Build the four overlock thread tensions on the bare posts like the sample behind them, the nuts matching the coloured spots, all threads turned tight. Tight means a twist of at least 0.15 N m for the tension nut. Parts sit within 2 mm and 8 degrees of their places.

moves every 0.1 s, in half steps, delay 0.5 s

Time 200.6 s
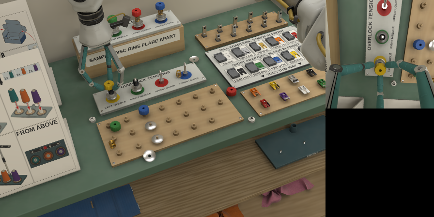C544 R448669447501600499504499400028t500479699i518511699m483511699e536584436

R504496499500348502500
R504496499500348502500
R504496499500348502500
R504496499500348500500
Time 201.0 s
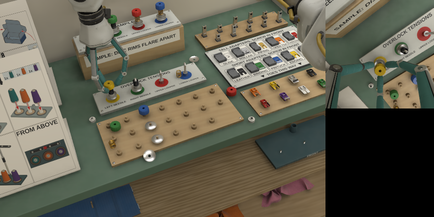C544 R448669447500600499580499441030t500479699i519511699m481512699e536584436

R502496498500348500500
R502496498500348500500
R504498499500348502500
R504498499500348502500
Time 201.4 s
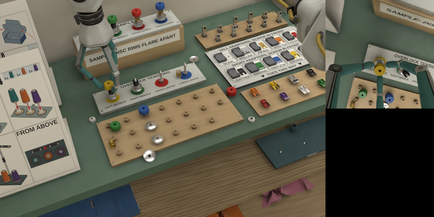C544 R448668447500600500597500526032t500478699i519512699m481512700e536583436

R504496499500348500500
R502496496500348500500
R502496496500348500500
R504496499500356500500
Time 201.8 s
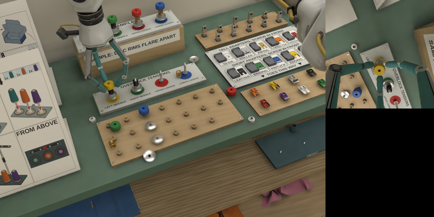C544 R448668447501600500540500592032t500478699i519512699m481512700e536584436

R504496499500398500500
R504496499500446500500
hold
hold
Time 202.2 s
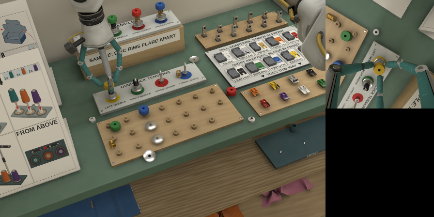C544 R448669447500600500453500588032t500478699i519512699m481512700e537583436

hold
hold
hold
hold
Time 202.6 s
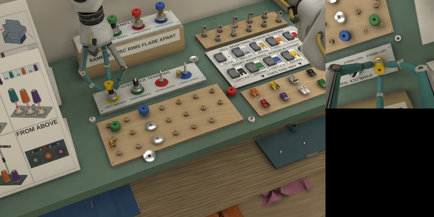C544 R448668447500600500409500542032t500478699i519512699m481512700e537583436

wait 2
R504496499500504502500t500504500i497498500m504497500
R504496499500514502500
R504496499500556500500t500504500i497498500m504497500
R504496499500600500500t500499500i497498500m504497500
R504498499500634500500i501500500m504497500
R504498499500646500500t500504499i496498499m505497498
R504498497500652500500t500510497i490495497m509493496
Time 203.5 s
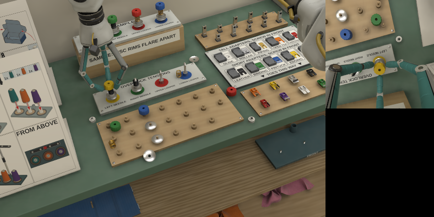C544 R448668447500600500409500540030t500479699i519511699m482511699e537583436

R502496496500652500500t500513497i485492495m514491494
R502496498502652500500t500508498i490495497m509493496
R502496498502652500500m510492496
R502496498502652500500t500509497i489495496m511492495
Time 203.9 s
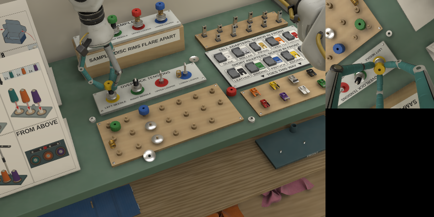C544 R448668447500600500437500578025t500479699i517509699m486509700e537582436

R502496498500652500500t500510497i488494496m513491495
R502496500500652500500t500511497i487493495m515491494
R502496500500652500500
R502496500502652500500
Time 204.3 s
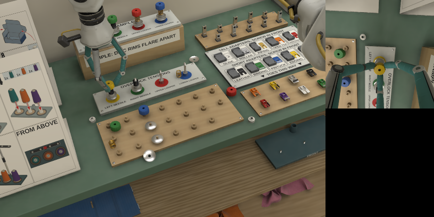C544 R448669447500600500521500598022t500482699i515508699m487509699e537582436

R504496501502652500500m514491494
R504496501502652500500
R504496501502654500500
R504496501500654500500
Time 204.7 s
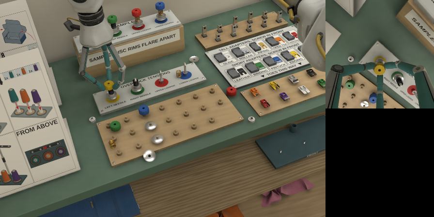C544 R448669447501600500589499545022t500482699i515509699m486509699e536583436

R504496501500652500500
R504496501500652500500
R504496501500652500500
R506496501500652500500
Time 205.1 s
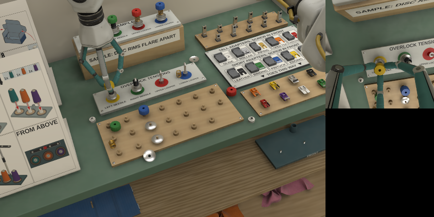C544 R448669447501600500591499458021t500483699i515509699m486509699e536583436

R506496499500652500500
R506496499500652500500
R504496499500652500500
R504496499500652500500
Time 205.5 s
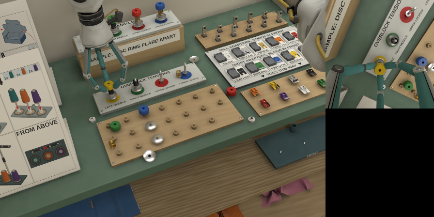C544 R448669447500600499524499403021t500483699i515509699m486510699e536583436

R504496499500644500500t500509497i485492495m514489494
R504496499500602500500
R504496499500556500500
hold
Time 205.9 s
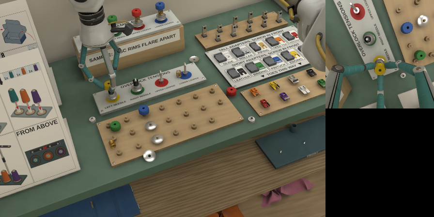C544 R448669447500600499439499421021t500483699i515509699m487510699e537582436

hold
hold
hold
R504496497500496500500t500505499i492496498m507495498
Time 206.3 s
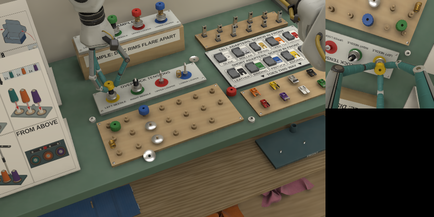C544 R448669447500600500400500490021t500483699i516509699m487509699e537582436

R504496497500484500500t500499500i500500501m500500501
R504496497500444500500i501500500m499500500
R504496499500400500500t500498500i501500500m499500500
R504496499500368500500t500498500i502501499m499501499
R504496499500356500500t500498500
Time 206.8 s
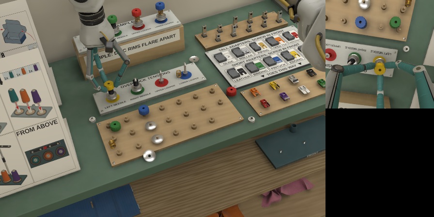C544 R448669447500600500400500499021t500483699i516509699m487509699e537582436

R504496499500352502500t500499500
R504498499500350502500m500501500
R504498499502350502500
R502496496502350500500
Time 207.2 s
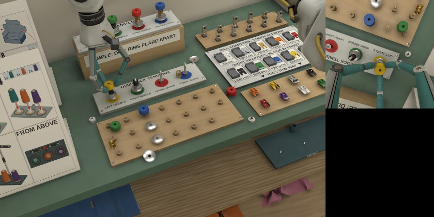C544 R448669447500600499404500472026t500481699i517511700m484510700e537582436

R502496496502350500500
R502496496500352500500
R504496499500352500500m498500500
R504496499500352500500t500499500i501500500
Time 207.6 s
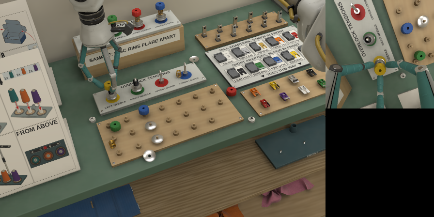C544 R448669447500600499458499409029t500479699i518511699m484511699e537582436

R504496499500350500500m498500500
R504496499500350500500
R504496499500350500500m499500500
R504496499500350502500
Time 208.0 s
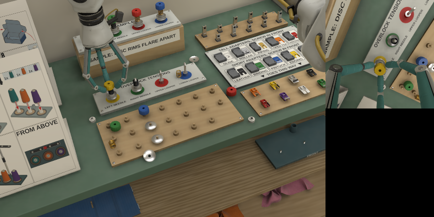C544 R448669447500600500544500410029t500479699i518511699m483512699e536583436

R504498497500350502500
R502498496500352500500t500499501
R502496498500352500500
R502496498500350500500
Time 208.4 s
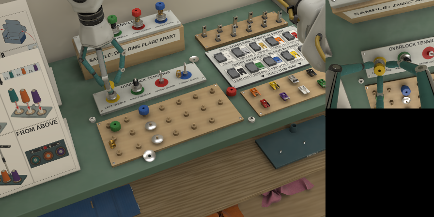C544 R448669447501600500597499477031t500478699i519511699m481512700e536583436

R504496499500350500500i500500501
R504496499500350500500
R504496499500352500500
R504496499500352500500
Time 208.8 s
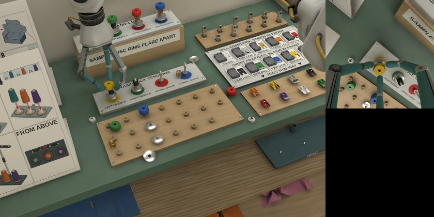C544 R448669447500600500580500560032t500478699i519511699m481512700e537582436

R504496499500350500500
R504496499500358500500
R504498499500400500500
R504498499500446500500
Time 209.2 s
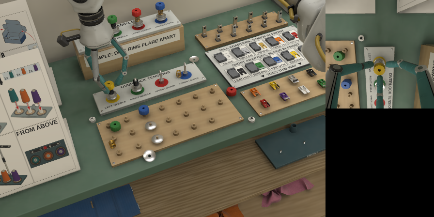C544 R448669447500600500504499600033t500477700i520511700m481512700e537582436

hold
hold
hold
hold
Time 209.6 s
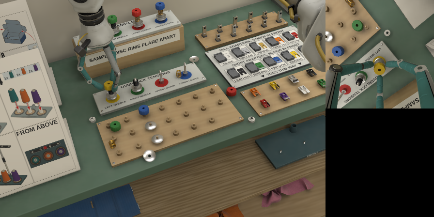C544 R448669447500600500426500568032t500477700i519511700m481512700e537582436

R504496497500504500500t500506500i495497500m504497500
R504496497500516500500
R504496497500556500500t500506500i495497500m504497500
R504496499500600500500t500501499i499499499m504497500
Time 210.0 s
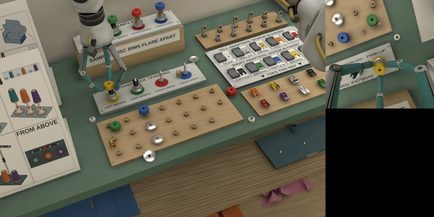C544 R448669447500600500412500548032t500477700i519511700m481512700e537582436

R502496498500632502500t500506498i493497497m505497498
R502498498500644502500t500514495i482491493m515491494
R502496498500648500500t500518494i477489492m519488492
R504496499500650500500i479489492
R504496499500650500500m519489492
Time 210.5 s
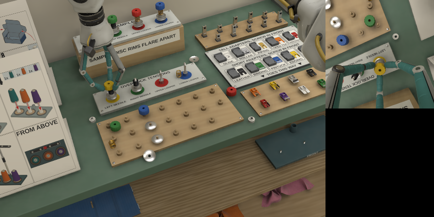C544 R448669447500600500418500558024t500482700i517509700m484509700e537582436

R504496499502650500500
R504496499502648500500t500519494i478487491m522487491
R504496501500648500500t500517494i480489492m519489492
R504496501500650500500
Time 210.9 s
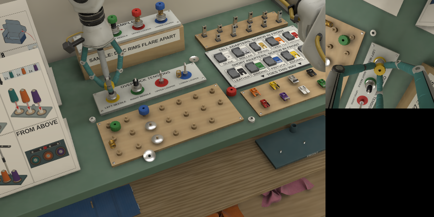C544 R448669447500600500485500599021t500483699i515509699m485508699e537582436

R504496501500650500500t500516495
R504496499502650500500t500518494i478487491m522487491
R504496499502646500500t500520493i475485489m525485489
R504496499502630500500t500523492i472484488m528484487
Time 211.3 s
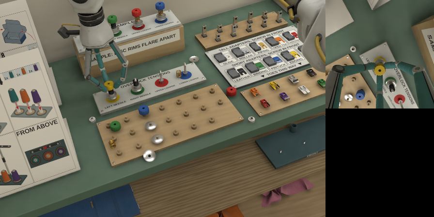C544 R448669447500600500567500575021t500483699i515509699m485508699e536582436

R504496499500612500500
R504496499500598500500t500519494i476486490m523486490
R506496499500592500500t500516494i479488491m521486491
R506496499500590500500t500515495i480489492m519487492
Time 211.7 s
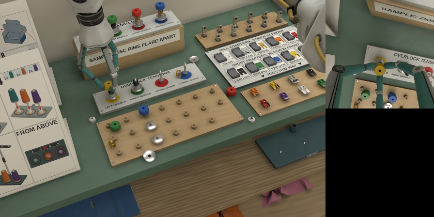C544 R448669447500600500600500496021t500484699i515509699m485509699e536583436

R506496499500590500500i479489492
R504496499500590500500t500518494i476488491m522485490
R504496499500590500500t500520493i473487489m524483489
R504496499500590500500t500522492i470486487m526481487
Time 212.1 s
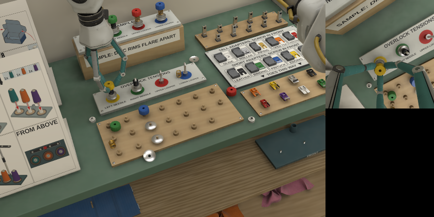C544 R448669447500600500573500432021t500484699i515509699m486509699e536583436

R506496499502586500500
R506494499502570500500m525480487
R506494497500552500500i469488487m524479487
R504494497500538500500i468489487m523477487
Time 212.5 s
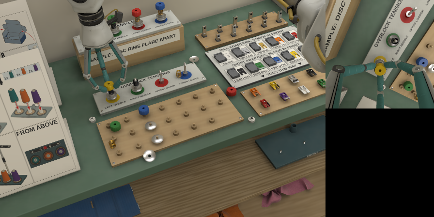C544 R448669447500600499529499404021t500484699i516508699m486510699e536583436

R504496499500532500500i468491487m522475487
R504496499500530500500i468493487m522474487
R504494499500530502500i467495487m521472487
R504494499500530502500
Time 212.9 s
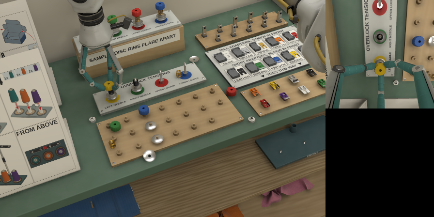C544 R448669447500600500480500402021t500484699i517506699m488512699e536582436

R504496499500498500500i466496488m520470487
Ri465497487
R504498497
Ri465498487m525478487
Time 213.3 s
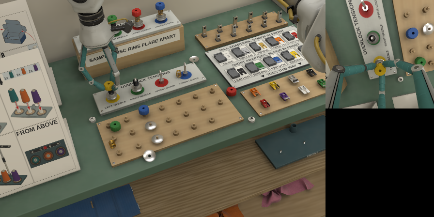C544 R448669447501600500460500408021t500484699i516504699m488513699e536583436

hold
Rt500517494i470496489m522482489
Rt500507498i487499497m510492497
Rt500499500i501500500m500499500
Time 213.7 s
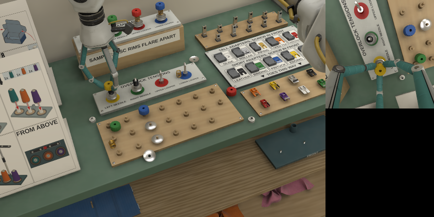C544 R448669447501600499456500410020t500485699i516505699m484507699e536582436

Rt500499500m499500500
Rt500499500i501501500m498500500
Rt500499500i501502500m498501500
Rt500496500i503504500m497502500
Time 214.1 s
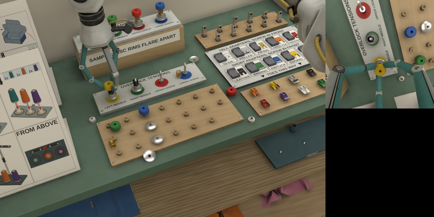C544 R448669447501600499457500410020t500485699i516506699m483507699e536583436

Rt500493500i504505500m497503500
Ri503504500m498503500
hold
Ri500501500
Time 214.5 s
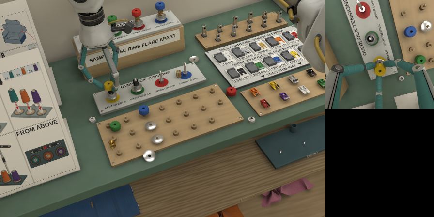C544 R448669447501600499457500410025t500482699i518506700m481508700e536583436

R504492499m500501500
R504486497
R505466489500496500500i500501500
R507448477500488500500
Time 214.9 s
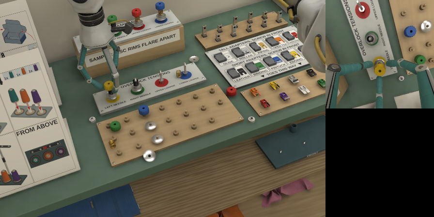C544 R448669447501600499457500410037t500475699i522512700m478512700e536583436

R511452457500476502500
R514474435500466502500
R518500422500458502500
R517518415500456500500
R517528415500456500500
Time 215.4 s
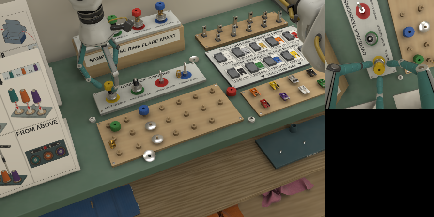C544 R448667446501600499458500409037t500475699i522512700m478512700e537582436

R517532415500456500500
R516538423500458500500
R514544433500464500500
R512536453500476500500
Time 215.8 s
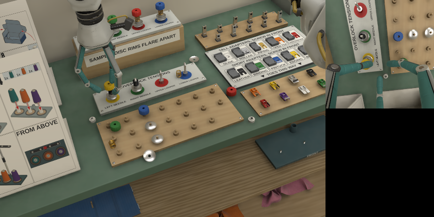C544 R450663436500600500477500403037t500475699i522513700m478512700e539575436

R507520475
hold
R504498499500498502500
R502498498
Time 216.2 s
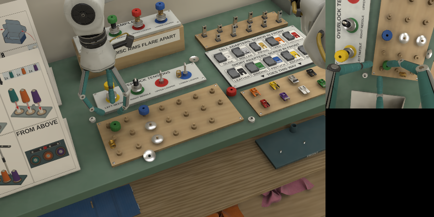C544 R452669422500600500502500400037t500475699i522513700m478512700e539575436

hold
R502496498500500500500
R502496498
hold
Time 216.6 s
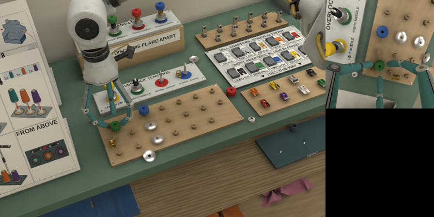C544 R453673418500600500510500401037t500475699i522513700m478512700e538577436

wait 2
R502500498
R502504498
R502508498
R502510500
R502510498
R502512498
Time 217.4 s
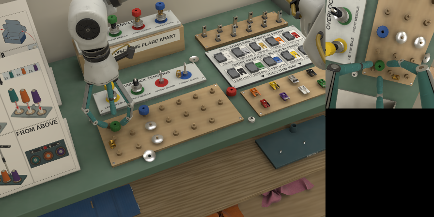C544 R453673418500600500511500401037t500475699i522513700m478512700e538577436

R502512498
R502512498
R502512498
R502510498
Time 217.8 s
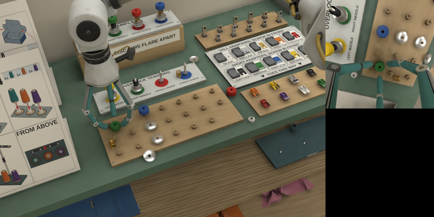C544 R453675418500600500511500401037t500475699i522513700m478512700e538577436

hold
hold
hold
Ri498499500m502499500
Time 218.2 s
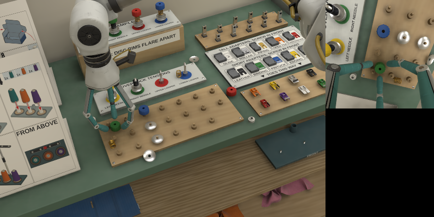C544 R453677418500600500511500401037t500475699i522513700m478512700e538579436

Rt500504501i495497500m505497500
hold
Rt500505500i495497500m505497500
Rt500506500i495497500m505497500
Rt500506500i495497500m505497500
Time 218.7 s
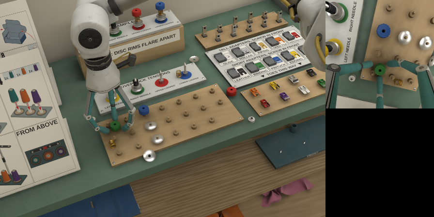C544 R453679418500600500511500401037t500475699i522513700m478512700e537580436

Rt500502499i497498499m503498499
Rt500505497i492495496m509495496
Rt500508497i488493495m512493495
R502494496
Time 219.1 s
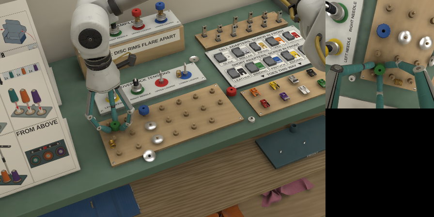C544 R453679418500600500511500401025t500480700i516509700m484509700e537580436

R502488498500498500500i489495496m511494496
R508474515500472500500
R516462536500436500500
R523460555500404500500
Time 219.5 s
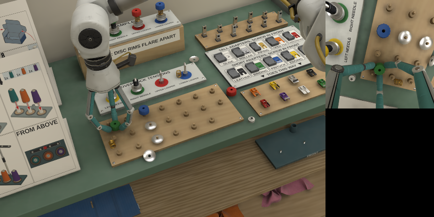C544 R453679418500600500511500401022t500481699i515508699m485508700e537580436

R526464564500388500500
R525470570500380500500
R527472572500378500500
R527472572500376500500
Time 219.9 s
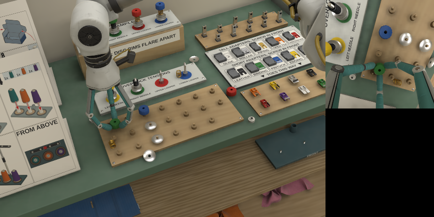C544 R454677419500600500519500402022t500482699i515509699m485508700e538579436

R529474572500376500500
R527474570500376500500
R527476570500376500500
R526482568500380500500
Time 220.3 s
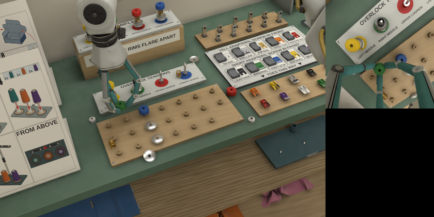C544 R457671431500600500575500433022t500482699i515509699m485508700e541568436

R524488564500388500500
R519494545502418500500
R513496524
hold
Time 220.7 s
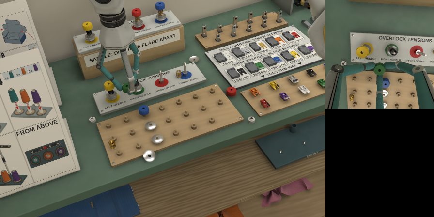C544 R462667443500600500600500500022t500482699i515509699m485508700e546563436

R502496498500496500500
hold
hold
R502498498
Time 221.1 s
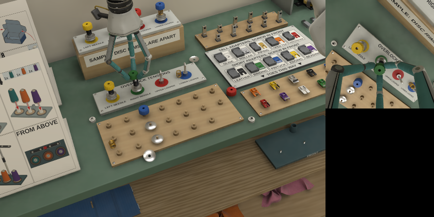C544 R465666453500600500583500556022t500482699i515509699m485508700e548562436

R502500498
R502504498
R502506498
R504506499
